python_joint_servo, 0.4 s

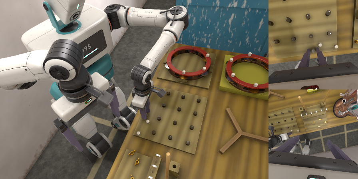R joints 140 29 -118 76 -49 101 -140, 470 -200 318, 0 0 -100, 0 -100 0, 128. L joints 98 24 -103 108 -86 78 -75, 393 58 16, 0 0 -100, 37 -93 0, 28. Torso joints 244. Base. Camera 782 -298 820, -50 41 -76, 72 69 -11
right.servo_j([2.439, 0.512, -2.052, 1.333, -0.862, 1.759, -2.437])
right.gripper.move(0.128)
left.servo_j([1.707, 0.411, -1.805, 1.891, -1.509, 1.363, -1.305])
left.gripper.move(0.028)
torso.move(0.244)
base.move(0.000, 0.000, 0.000)

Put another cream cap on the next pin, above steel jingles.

left.servo_j([1.704, 0.410, -1.807, 1.891, -1.513, 1.360, -1.304])
left.gripper.move(0.000)
